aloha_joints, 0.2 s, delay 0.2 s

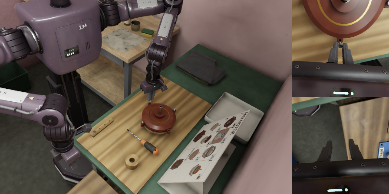R joints 114 55 -122 110 -74 9 53, 450 -269 173, 0 0 -100, 100 0 0, 39. L joints 109 56 -127 123 -66 -3 -43, 377 235 114, 0 -1 -100, -27 -96 1, 9. Torso joints 814. Base. Camera 865 -371 924, -45 53 -72, 70 71 8
[1.902, 0.985, -2.215, 2.155, -1.157, -0.044, -0.743, 0.09, 1.995, 0.954, -2.132, 1.919, -1.294, 0.153, 0.922, 0.35, 0.814, 0.000, 0.000, 0.000]

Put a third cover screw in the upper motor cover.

[1.858, 1.014, -2.201, 2.141, -1.132, -0.065, -0.782, 0.00, 1.996, 0.954, -2.132, 1.919, -1.295, 0.154, 0.921, 0.35, 0.813, 0.000, 0.000, 0.000]
